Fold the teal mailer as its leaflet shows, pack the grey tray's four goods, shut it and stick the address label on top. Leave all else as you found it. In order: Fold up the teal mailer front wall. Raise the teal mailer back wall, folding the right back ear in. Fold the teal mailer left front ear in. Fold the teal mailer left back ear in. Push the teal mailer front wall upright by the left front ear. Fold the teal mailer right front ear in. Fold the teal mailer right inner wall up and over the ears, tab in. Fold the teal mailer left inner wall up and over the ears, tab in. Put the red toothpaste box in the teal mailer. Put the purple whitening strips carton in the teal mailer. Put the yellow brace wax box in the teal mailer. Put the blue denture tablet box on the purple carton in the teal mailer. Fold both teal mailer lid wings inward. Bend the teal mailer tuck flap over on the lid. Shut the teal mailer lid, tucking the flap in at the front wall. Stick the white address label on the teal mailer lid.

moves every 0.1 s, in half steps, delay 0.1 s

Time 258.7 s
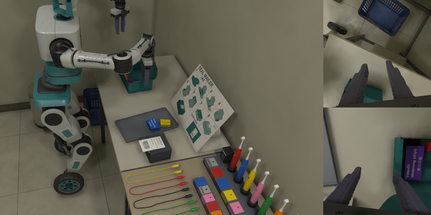C541 R506767613500600500478500598070e476693542 L456748726500600500561500579039e390691759

R553500408498514501500
R555500411500514500500
R558500412499516498500
R558504412499516498497
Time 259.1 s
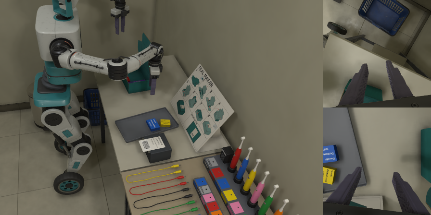C541 R518767593500600501490499599067e472694532 L456749726500600500561500579039e390691759

R558510412499516498500e488502477
R555524414500510500497
R550536417500504500500
R545552420499502498497
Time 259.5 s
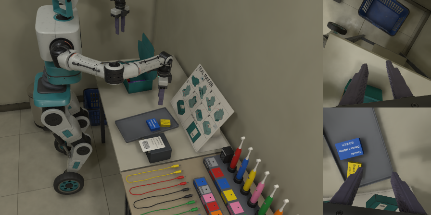C541 R530771574499600501499499600061e471697528 L456749726500600500561500579039e390691759

R539554426
R524534455499500498497
hold
R501500502499498498497
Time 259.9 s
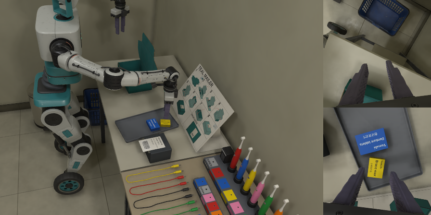C541 R537780561500600501500499600055e470701528 L456748726500600500561500579039e390691759

hold
hold
R501528502
R503554501
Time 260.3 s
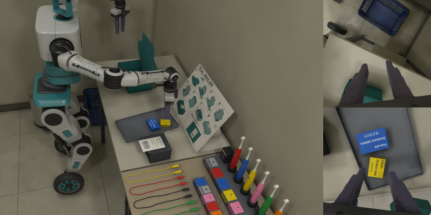C541 R537780561500600500499500600052e470702528 L456748726500600500561500579039e390691759

R503564501
R500556500500500500497e506520510
R500540500e506508510
R501522502e504504507
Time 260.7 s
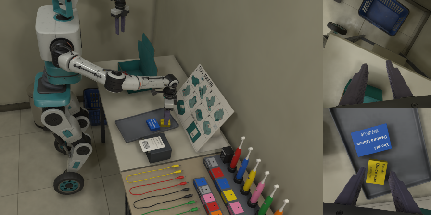C541 R537793561500600500499500600052e472706530 L456749726500600500561500579039e390691759

R500510500e501504502
R499506498500500500497e500502500
R500502500e500502500
R501502502500500500497
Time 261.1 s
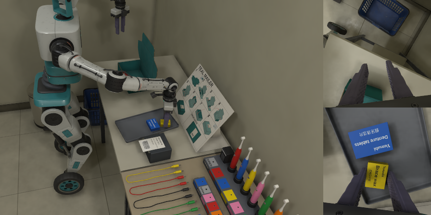C541 R537796561500600500499500600046e472707531 L456749726500600500561500579039e390691759

hold
R500502500500500500497
hold
R499502498500500500497
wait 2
R500456500
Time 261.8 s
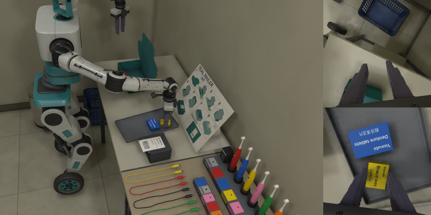C541 R537796562500600500499500600041e472707531 L456749726500600500561500579039e390691759

R498410501
R499386503
R495394508
R483418537500496500500e497462499
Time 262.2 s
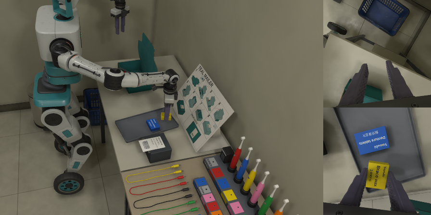C541 R537777562501600500499500600041e470699527 L456748726500600500561500579039e390691759

R467448568500492500500e504466510
R455474587498492501500
R453492595499492503500
R453500598501490502500
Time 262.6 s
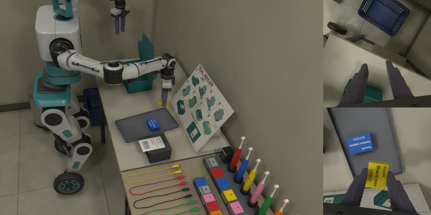C541 R529767577501600499494501600041e472694531 L456749726500600500561500579039e390691759

R450502597501490502500
R450502597501492502500e517494539
R451500596500492500500e517488546
R451500596502490499500
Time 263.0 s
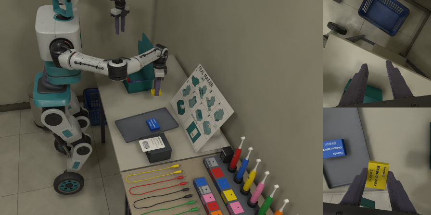C541 R519767599500600499487501599041e476693540 L456748726500600500561500579039e390691759

R451500596503490501500
R451498596501492502500
R451500596500490500500
R453502598500490500500e511494571
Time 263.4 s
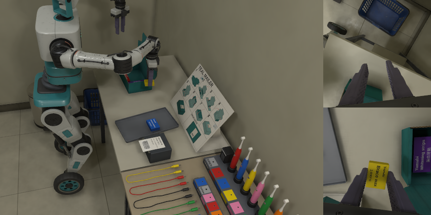C541 R508767620500600500480500598041e479693553 L456748726500600500561500579039e390691759

R453500598501490502500e507490576
R451498596501490502500
R450500597502490499500
R451500596502492499500
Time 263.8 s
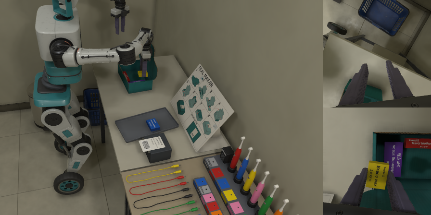C541 R498767641500600499472500596041e480692571 L456749726500600500561500579039e390691759

R451500596500492500500
R451500596500490500500e482502592
R453502595503490501500e477500588
R458516587503492501500
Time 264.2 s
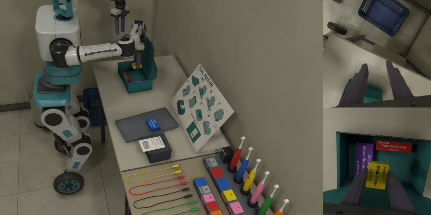C541 R487767663500600499466501594041e477693591 L456749726500600500561500579039e390691759

R464530572502494499500
R479522542502496499500
R495506515
hold
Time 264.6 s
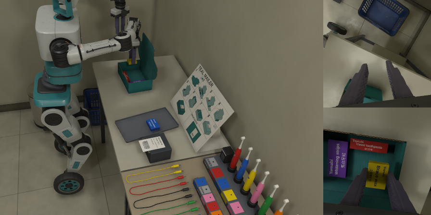C541 R481771676500600500462500593041e473696601 L456749726500600500561500579039e390691759

hold
hold
hold
R502532499
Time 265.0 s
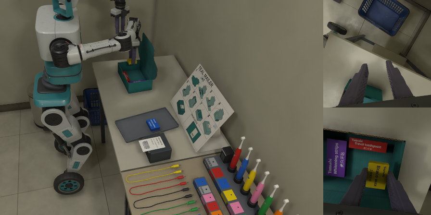C541 R481771676500600500462500593041e473696601 L456749726500600500561500579039e390691759

R502566499
R503576501
R501570502e496534509
R500562500e496528505
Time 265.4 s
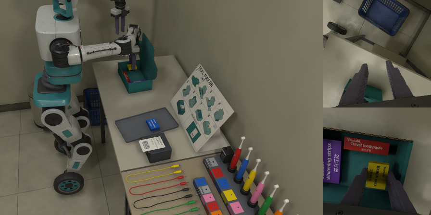C541 R481786676500600500462500593041e473704602 L456749726500600500561500579039e390691759

R498554501e495526508
R500540500
R500528500
hold
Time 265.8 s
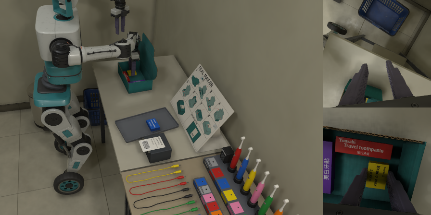C541 R481796676500600500462500593041e472709603 L456749726500600500561500579039e390691759

R500504500
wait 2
R500500500500502500513
R500498500
R500496500
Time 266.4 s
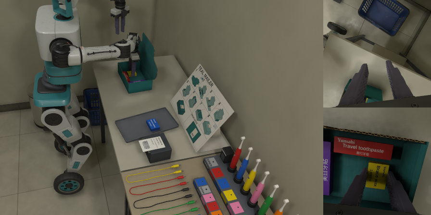C541 R481796676500600500463500593041e472709603 L456749726500600500561500579039e390691759

R502490499
R500468500
R500444500
R500418500
